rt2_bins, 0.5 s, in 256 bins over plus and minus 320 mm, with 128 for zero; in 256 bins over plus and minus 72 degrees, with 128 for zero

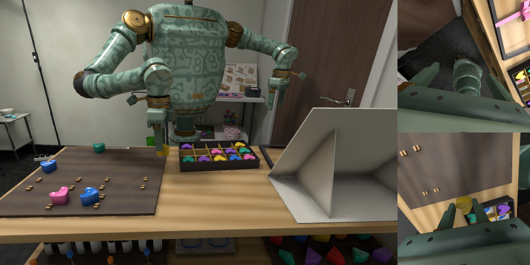R 413 -274 93, 0 0 -100, -88 48 0, 40. L 353 286 149, 0 -1 -100, 35 -94 0, 110. Base. Camera 985 -452 366, -82 45 -37, 47 88 2

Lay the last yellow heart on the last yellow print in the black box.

0 126 177 124 128 128 102 168 128 128 128 128 128 128 0 128 128 128
